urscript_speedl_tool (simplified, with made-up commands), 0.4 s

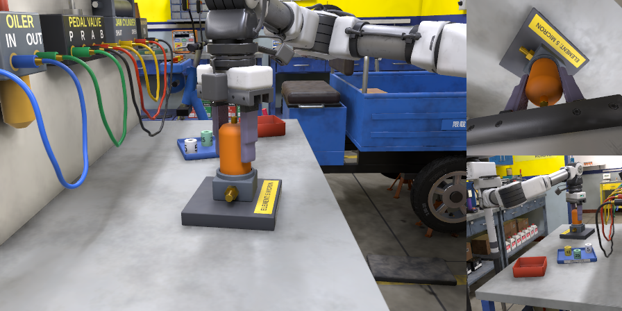R -1 176 603, 0 100 -1, 67 -1 -75, 46. Camera 266, -1 29 96, 100 2 0

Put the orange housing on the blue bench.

speedl(in_tool([0.000, 0.000, -0.007, -0.01, 0.00, -0.10]), a=5)
rq_move(182)
